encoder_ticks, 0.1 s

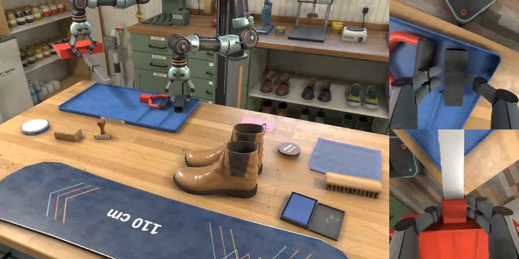R joints 53 -14 43 -14 -96 9, 655 -120 1065, 2 -9 -100, 100 1 2, 31, tips 0 -24 144, 12 24 146, -12 24 146. L joints -5 17 105 17 -99 -33, 391 318 938, 0 0 -100, -80 60 0, 44, tips 0 31 145, 12 -30 146, -12 -30 147. Torso joints 908. Base. Camera 1012 1444 1550, -45 -73 -51, -85 53 0
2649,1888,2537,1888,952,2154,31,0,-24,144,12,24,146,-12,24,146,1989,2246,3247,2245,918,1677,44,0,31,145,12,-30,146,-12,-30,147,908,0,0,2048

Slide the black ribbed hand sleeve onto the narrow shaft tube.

2648,1888,2541,1888,949,2154,17,0,11,127,12,-5,135,-12,-4,134,1987,2243,3237,2241,929,1674,44,0,31,145,12,-29,146,-12,-30,147,908,0,0,2048
